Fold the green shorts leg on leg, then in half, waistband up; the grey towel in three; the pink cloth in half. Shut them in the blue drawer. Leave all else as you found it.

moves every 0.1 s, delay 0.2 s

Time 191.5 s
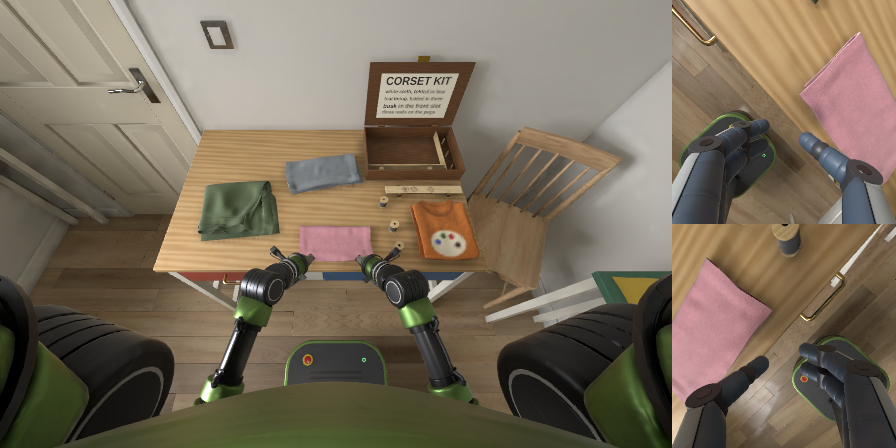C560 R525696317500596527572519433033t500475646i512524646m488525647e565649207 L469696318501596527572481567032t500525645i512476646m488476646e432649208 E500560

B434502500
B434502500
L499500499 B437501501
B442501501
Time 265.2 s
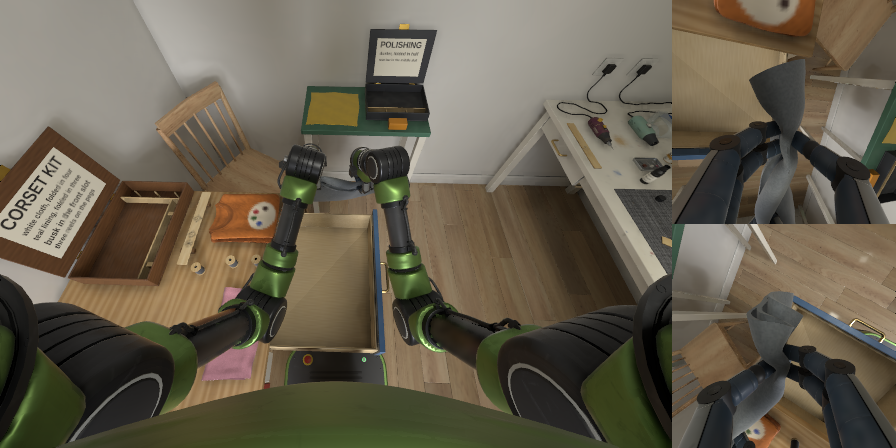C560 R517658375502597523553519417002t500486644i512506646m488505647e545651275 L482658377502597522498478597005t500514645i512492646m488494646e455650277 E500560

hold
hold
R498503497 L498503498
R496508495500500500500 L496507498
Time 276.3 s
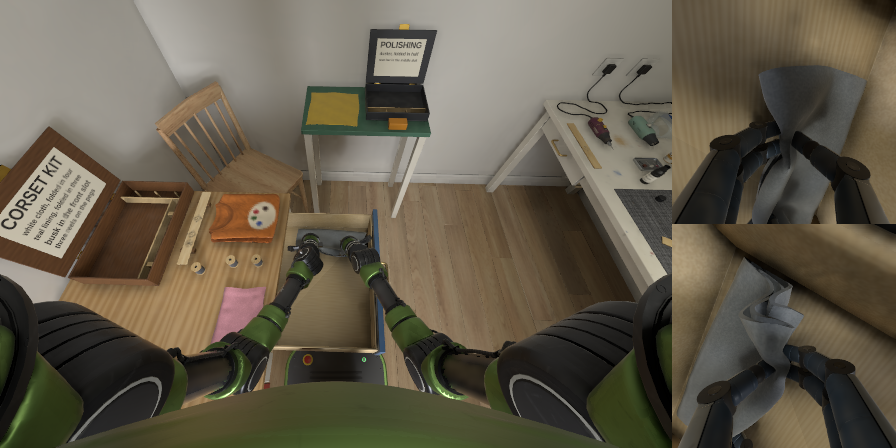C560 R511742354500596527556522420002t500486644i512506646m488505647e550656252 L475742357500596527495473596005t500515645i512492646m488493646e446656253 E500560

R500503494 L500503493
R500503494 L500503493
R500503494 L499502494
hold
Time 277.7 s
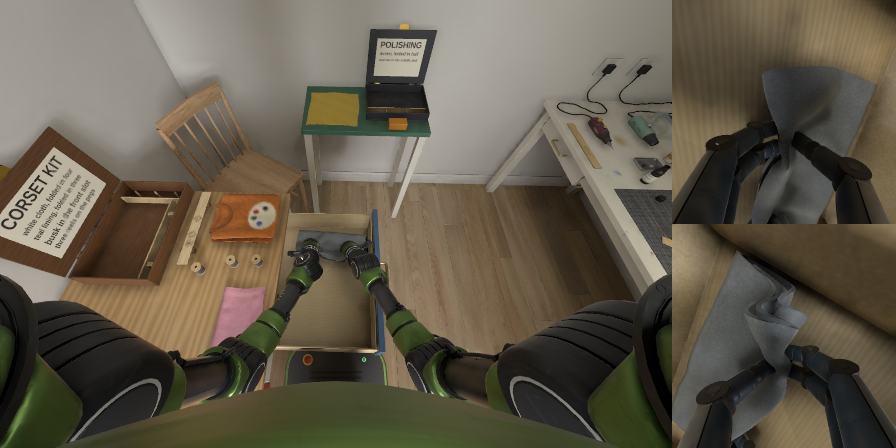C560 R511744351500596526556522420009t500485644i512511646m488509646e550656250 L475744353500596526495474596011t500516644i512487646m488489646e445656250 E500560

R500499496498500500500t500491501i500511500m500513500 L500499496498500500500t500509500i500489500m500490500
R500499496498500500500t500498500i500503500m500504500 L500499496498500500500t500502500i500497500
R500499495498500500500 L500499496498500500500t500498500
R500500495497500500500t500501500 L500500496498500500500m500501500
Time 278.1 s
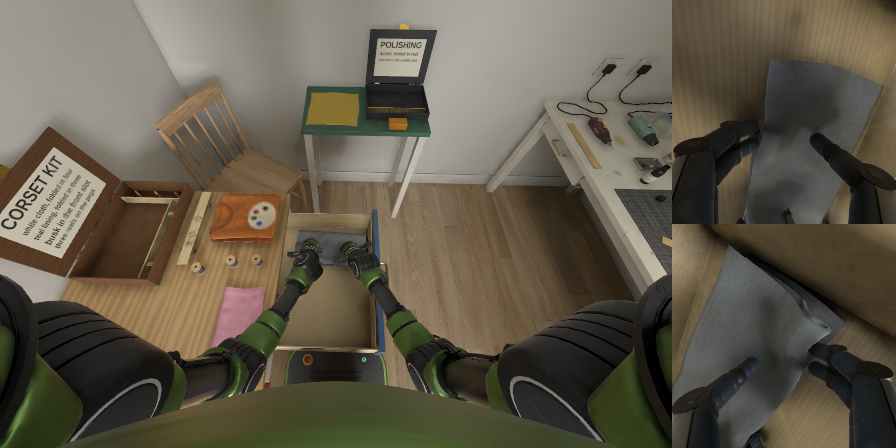C560 R511744349500597524556520419054t500463645i512535646m488534646e551656250 L475744351500597524495476597055t500537645i512465646m488465646e445656250 E500560

R500500495 L500500496498500500500
R499499496498500500500 L500500496498500500500
R500499496498500500500 L500499495498500499500
R500499496498500499500 L499499495498500500500
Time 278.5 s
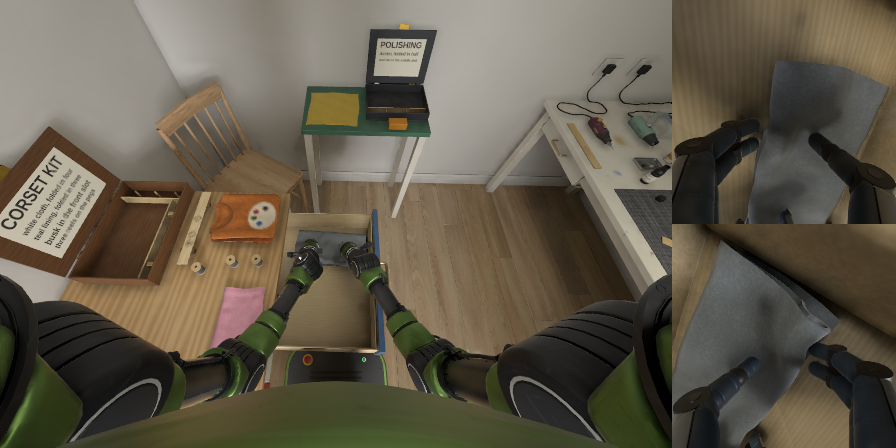C560 R511745348500598521556518419053t500464645i512535646m488534646e551656249 L475745350500598522495478597053t500535645i512466646m488466646e445656250 E500560

R500500496498500499500 L499499495497500500500
R499500495498500500500 L500500496
R499500495498500500500 L500500496498500500500
R500499495498500500500 L500500496498500500500
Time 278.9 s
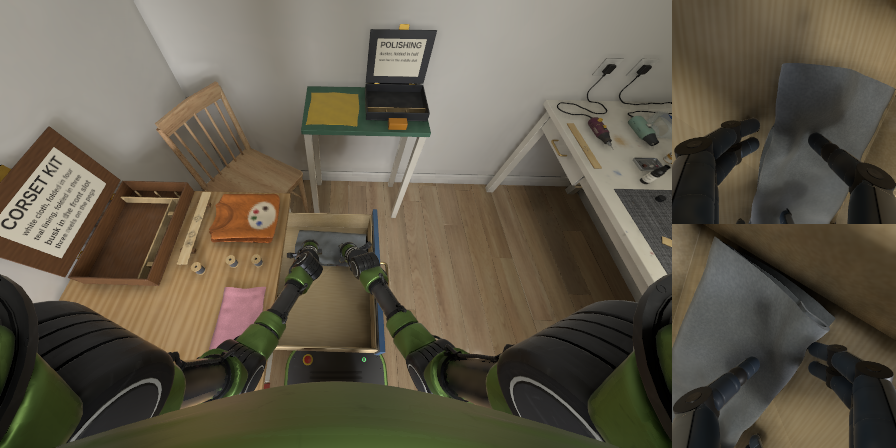C560 R511745347501598519556515418053t500465645i512535646m488534646e551656249 L475745349500598519495481598053t500535645i512466646m488466646e444656249 E500560

R500499496498500500500
L500498497
R500496497 L500495497499500500500
R500491497 L500491496
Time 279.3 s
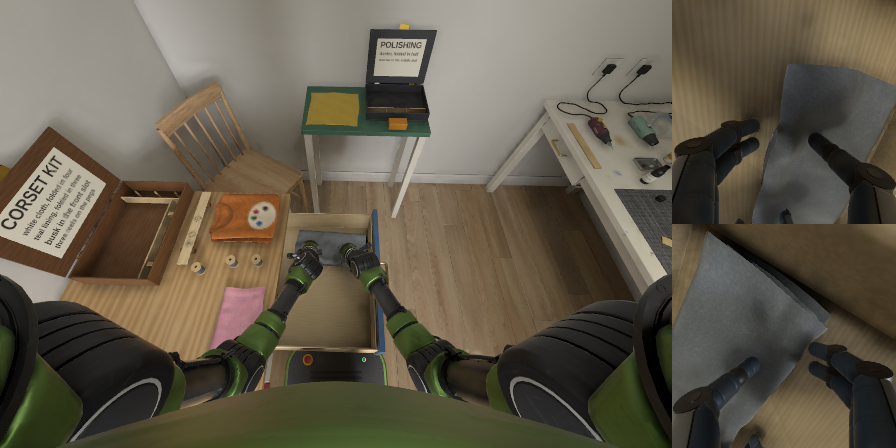C560 R511745345501599517556513418053t500465645i512535646m488534646e551656249 L475745348500599517495483598053t500535645i512466646m488466646e444656249 E500560

R500484495 L500485495
R500479495 L500480494
R500476494 L500476494
R500475495 L500475495
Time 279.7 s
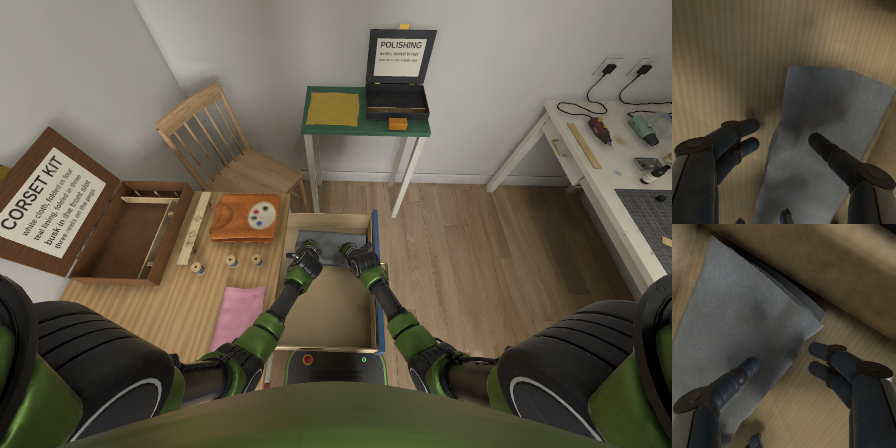C560 R511742344501599516556513418053t500465645i512534646m488534646e552657247 L475742347500599516495484599053t500535645i512466646m488466646e444657247 E500560

R500475495 L500475495
R500475495 L500475496501500500500
R500475496501500500500 L500475496
R500475496 L500475496502500500500
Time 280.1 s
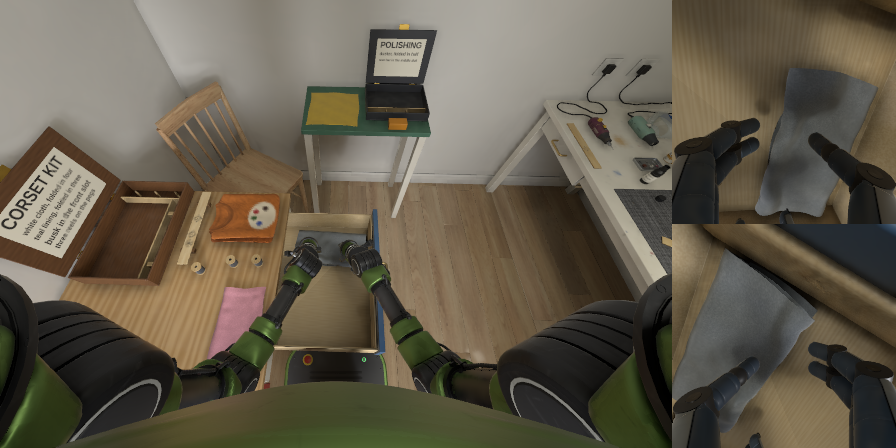C560 R511733343501599516556513418053t500465645i512534646m488534646e553657243 L475733345501599516495484599053t500535645i512466646m488466646e442657243 E500560

R500475496502500500500 L500475497
R500475496502500500500 L500475497502500500500
R500479497 L500479498
R500484498 L500483498501500500500
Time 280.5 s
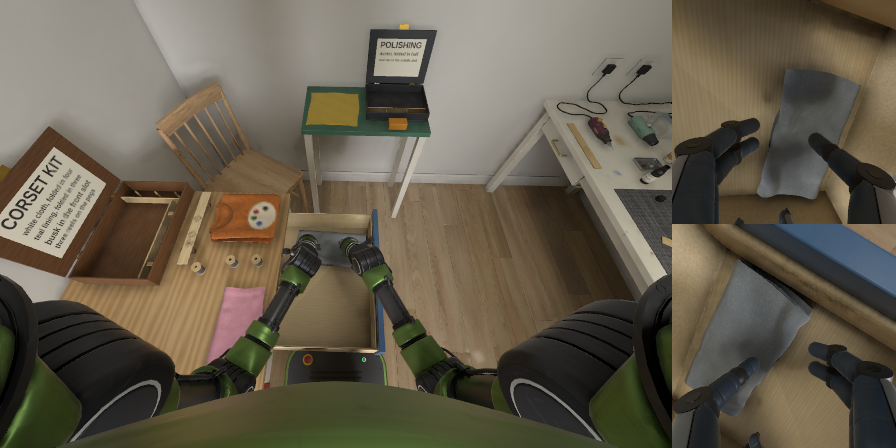C560 R511725342501598518556515418053t500465645i512534646m488534646e555656240 L475725344501598518495482598053t500535645i512466646m488466646e440656240 E500560

R500490499501500500500
L500495499
hold
hold
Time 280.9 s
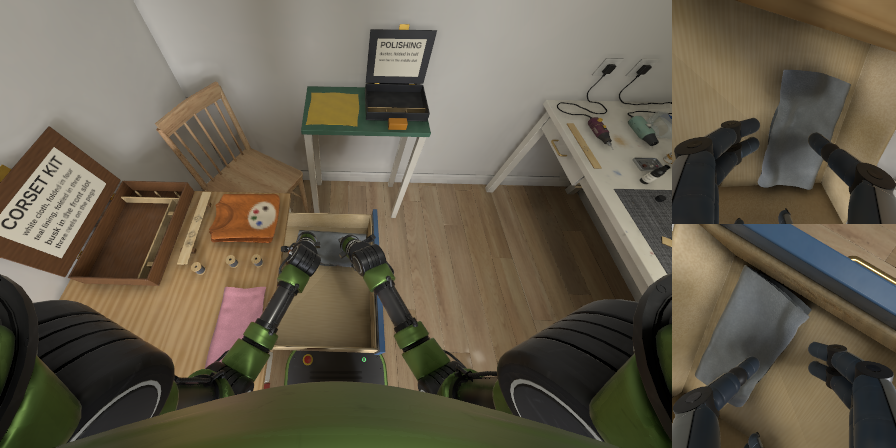C560 R511720341501598519556515418053t500465645i512534646m488534646e556656238 L475720344501598519495481598053t500535645i512466646m488466646e440656238 E500560

hold
R500492499t500502500i500499500m500499500 L500492499t500495500i500505500m500505500
R500484499500499500500t500507499i500495500m500495500 L500484498
R500473498500498500500t500502500i500498500m500498500 L501473496500499500500
R501467497499497500500t500507498i500494499m500494499 L501466493500497500500t500495499i500504499m500504499
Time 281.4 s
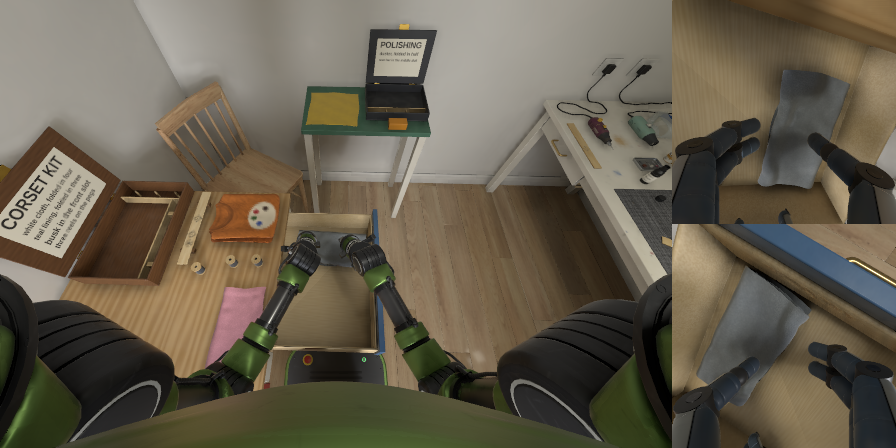C560 R511718341501598520556516419052t500465645i512534646m488534646e556656238 L475718344501598519495481598049t500533645i512468646m488468646e439656238 E500560

R502462496499496500500t500498500i500501500m500501500 L501462490500496500500t500499500i500501500m500501500
R503461495499495499500i500501500 L501461486499494500500t500496500i500503500m500503500
R503462494498494499500 L502462483498493500500t500501501i500500501m500499501
R503463493498493499500t500498501 L503463479498492500500
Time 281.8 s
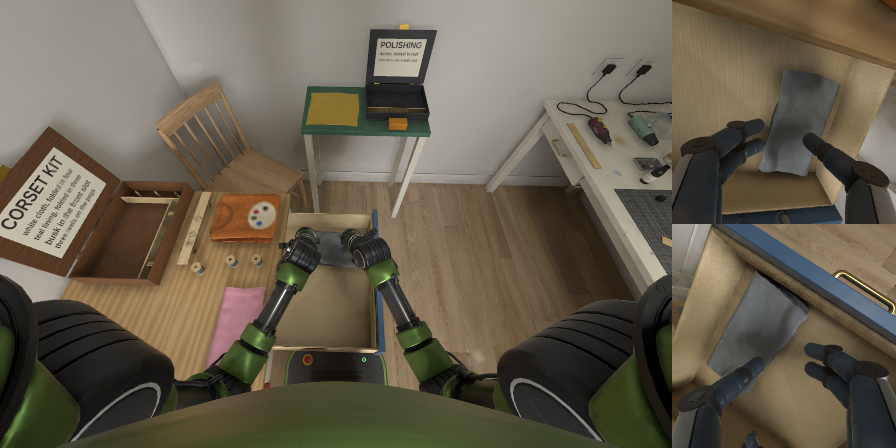C560 R511709341500598519558515420042t500470644i512530646m488529646e556656237 L475709342500598519492481598041t500529645i512471646m488472646e438656236 E500560

R503466492497491500500 L503467475498490499500
R504469491497489500500 L504470471497488499500
R504474490497488500500 L505474468497486499500
R503477489497487500500 L506477465497486500500
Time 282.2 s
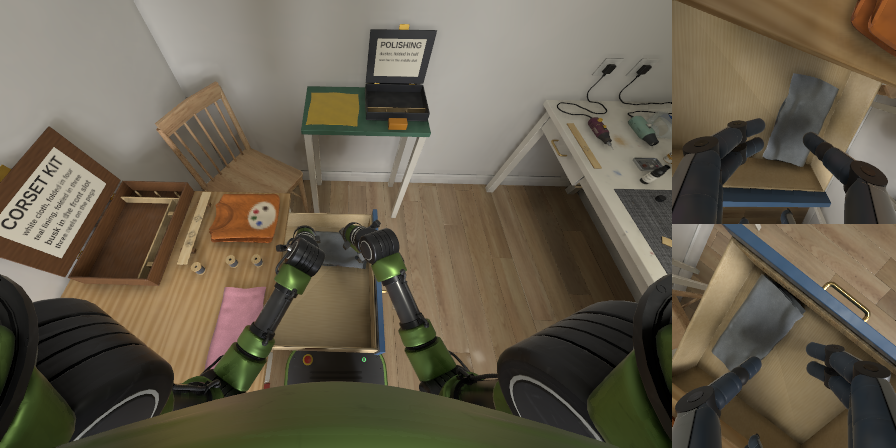C560 R512695338499599517566513426048t500467646i512532646m488532646e556656237 L476695334499598517481483597041t500530646i512471647m488471647e437656234 E500560

R503482488497486500500 L507482463496485500500
R502486488497485500500 L508487462496484500500
R502490487496485499500 L509491462496483500500
R502493487496486499500 L510494463496484500500
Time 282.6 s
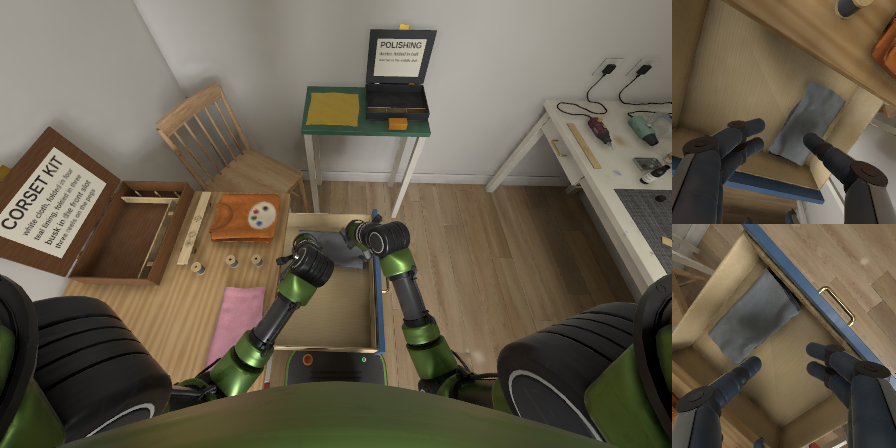C560 R514688335497599513576511437049t500466646i512532646m488532646e555656237 L478688323497599514465486593042t500530646i512471647m488471647e434656233 E500560

R501495488497488500500 L509496468497486500500
R500497491497490500500 L507498475497489500500
R500499494 L504499484
R500499497499497500500
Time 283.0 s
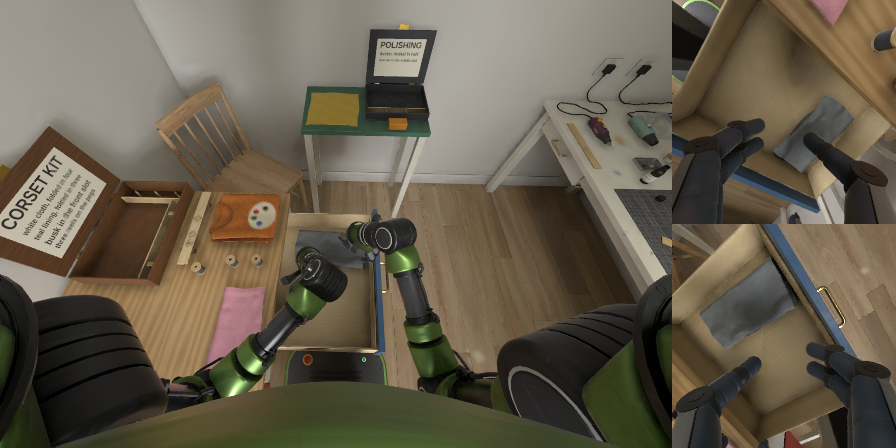C560 R514686331496600509586508449049t500466646i512532646m488532646e555656238 L481686311495599510449489585042t500530646i512471647m488471647e432655234 E500560

hold
hold
hold
R500500499
hold
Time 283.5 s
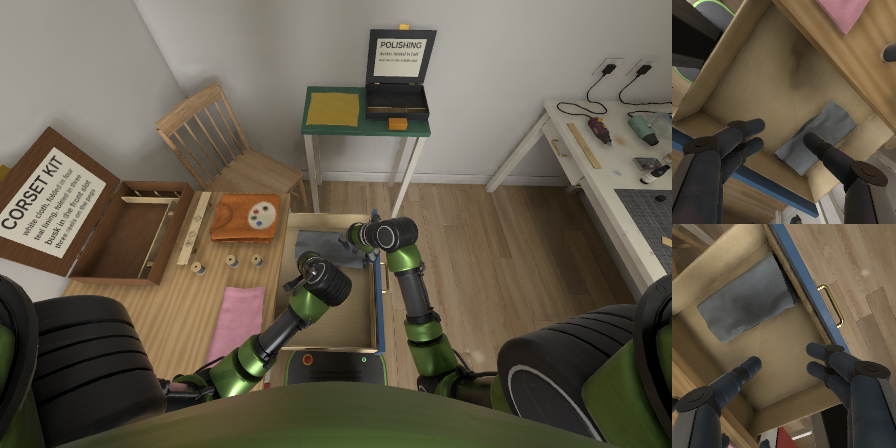C560 R514685330495600507588507453049t500466646i512532646m488532646e555656238 L481686308495600508446491584042t500530646i512471647m488471647e431655235 E500560

hold
L500500498
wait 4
B500499505
B499498514
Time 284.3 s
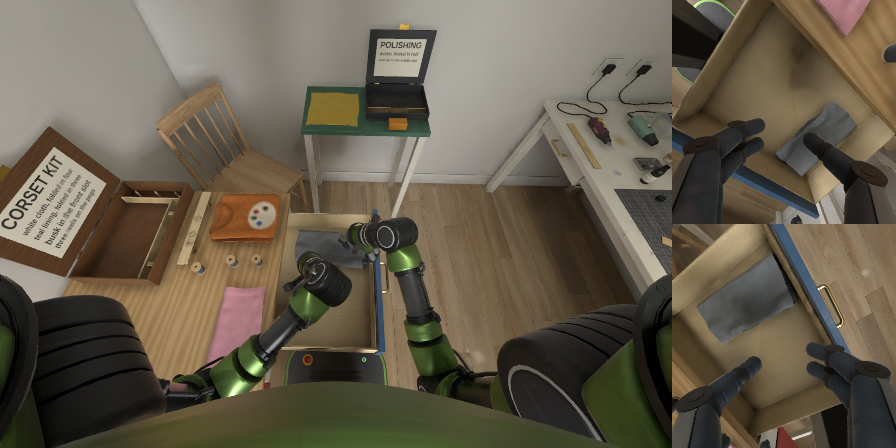C560 R514686330495600507588508452049t500466646i512532646m488532646e555656238 L481686308495600508446491584042t500530646i512471647m488471647e431655235 E500560

B498497524
B497496533
B496495542
B495494551
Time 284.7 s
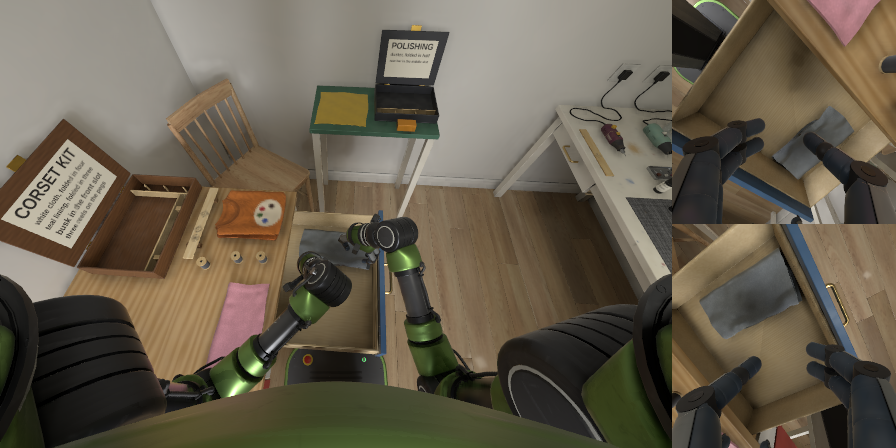C560 R514686330495600507588508452049t500466646i512532646m488532646e555656237 L481686308495600508446491584042t500530646i512471647m488471647e431655236 E500560

B495493559
B495492566
B494491571
B494491575
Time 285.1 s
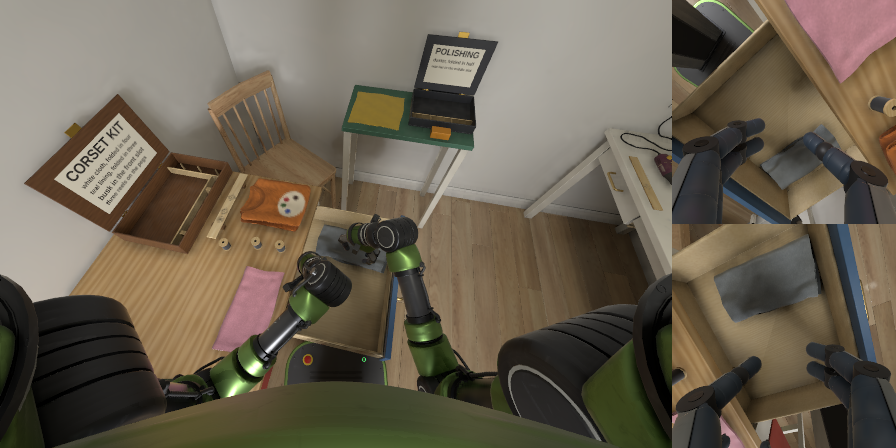C560 R514686330495600507588507452049t500466646i512532646m488532646e555656237 L481686308495600508446491584042t500530646i512471647m488471647e431655237 E500560

B494491579
B493490581
B493490582
B494490581
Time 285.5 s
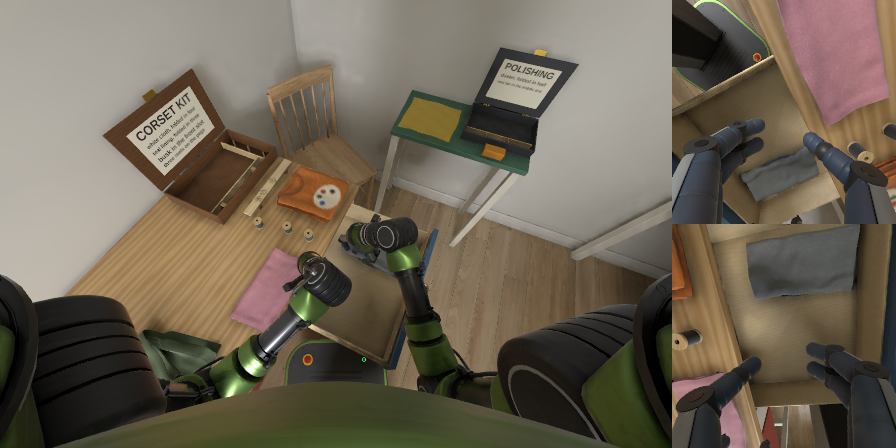C560 R514686330495600507588507452049t500466646i512532646m488532646e555656238 L481686308495600508446491584042t500530646i512471647m488471647e431655235 E500560

B494490579
B493491576
B494491572
B495492566
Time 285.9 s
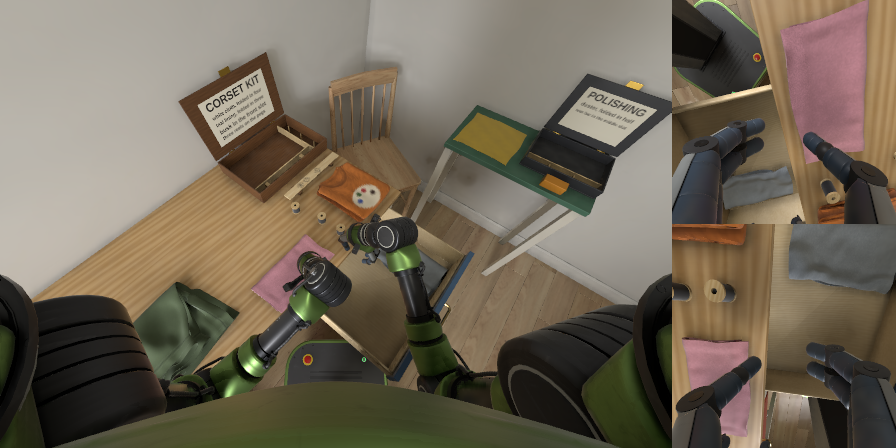C560 R514686330495600507588507452049t500466646i512532646m488532646e555656237 L481686308495600508446491584042t500530646i512471647m488471647e431655237 E500560

B495493560
B495494552
B496494544
B497496535
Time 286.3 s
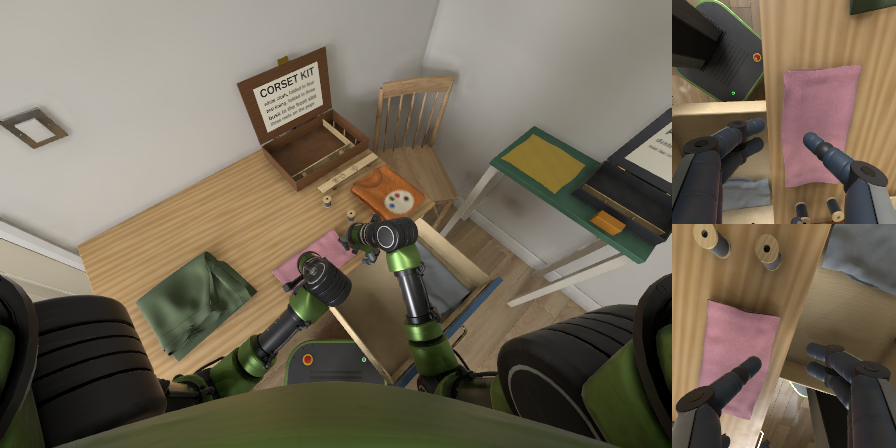C560 R514686330495600507588507452049t500466646i512532646m488532646e554656237 L481686308495600508446491584042t500530646i512471647m488471647e431655236 E500560

B498497526
B499498516
hold
hold
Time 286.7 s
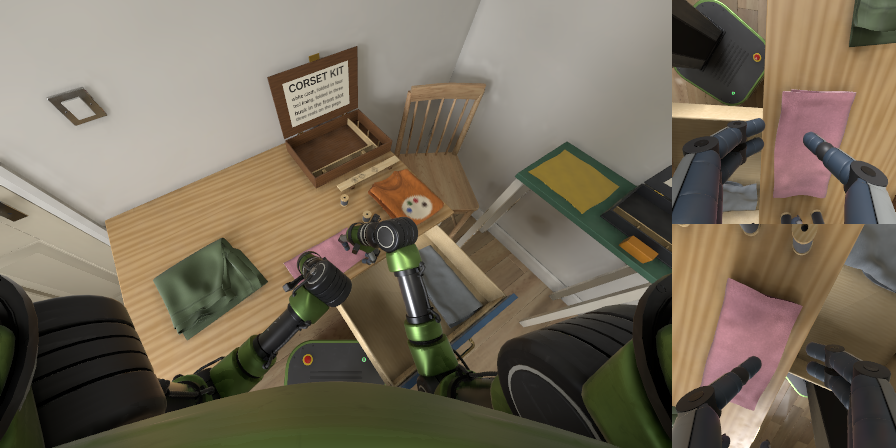C560 R514686330495600507588507452049t500466646i512532646m488532646e555656238 L481686308495600508446491584042t500530646i512471647m488471647e431655235 E500560

R499500500 L500500500 B500500500
R496500503499500499500 L498500504499501499500
R492500508498500498500 L495500510497502498500
R487501514497499496500 L492501518495504497500
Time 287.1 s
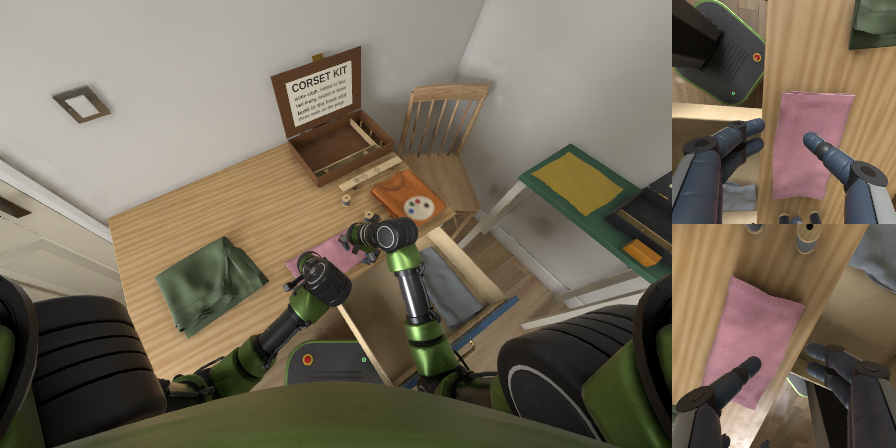C560 R514686330495600507588507452049t500466646i512532646m488532646e555656238 L481686308495600508446491584042t500530646i512471647m488471647e431655235 E500560

R483503519496499495500 L489503525494506497500
R480505522496499495500 L487505529494506497500
R479507523496499495500 L486507530494506496500
R480510523496499495500 L487510528494506496500
